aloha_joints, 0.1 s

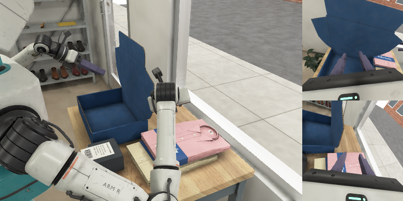R joints 39 43 -22 115 -122 74 -14, 573 -176 1037, 65 46 -61, 71 -65 27, 50. L joints 41 57 -24 131 -125 76 53, 524 212 1076, 75 -30 -59, -15 -94 30, 50. Torso joints 367. Base. Camera -54 -691 1513, 62 61 -49, 70 -71 0
[0.720, 0.989, -0.420, 2.292, -2.183, 1.333, 0.918, 0.39, 0.685, 0.748, -0.388, 2.014, -2.122, 1.293, -0.245, 0.39, 0.367, 0.000, 0.000, 0.000]

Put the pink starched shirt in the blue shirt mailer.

[0.882, 0.726, -0.635, 2.279, -2.376, 1.651, 1.207, 0.39, 0.760, 0.720, -0.478, 1.888, -2.221, 1.278, -0.345, 0.39, 0.367, 0.000, 0.000, 0.000]
